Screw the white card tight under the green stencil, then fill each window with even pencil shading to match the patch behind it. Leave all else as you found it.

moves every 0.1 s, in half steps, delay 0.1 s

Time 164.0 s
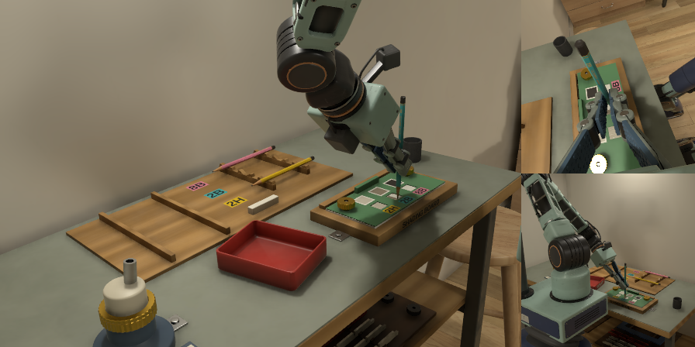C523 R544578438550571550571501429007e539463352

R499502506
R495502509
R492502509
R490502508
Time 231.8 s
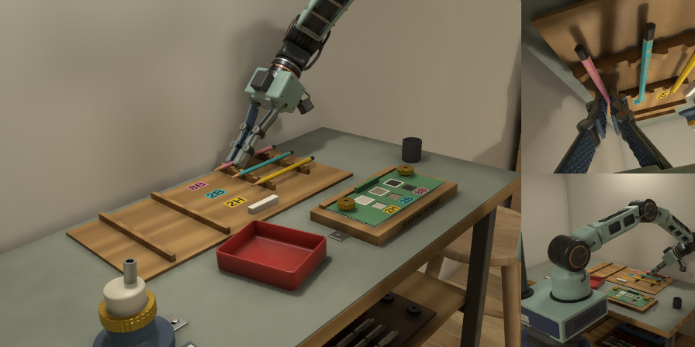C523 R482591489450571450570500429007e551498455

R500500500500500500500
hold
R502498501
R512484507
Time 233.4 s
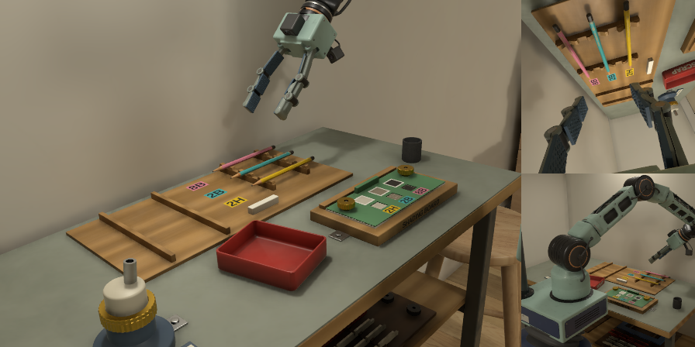C523 R497566488450571450570500429070e559476450

R500500500
hold
hold
hold
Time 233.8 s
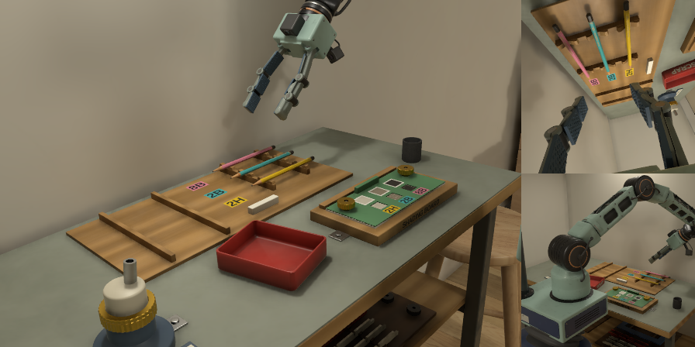C523 R497566488450571450570500429070e559476450

hold
hold
hold
hold
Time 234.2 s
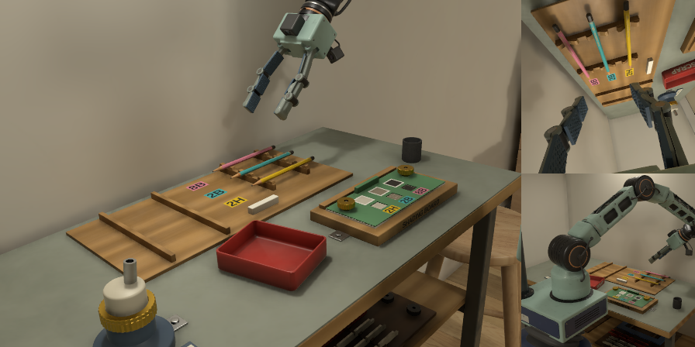C523 R497566488450571450570500429070e559476450

done
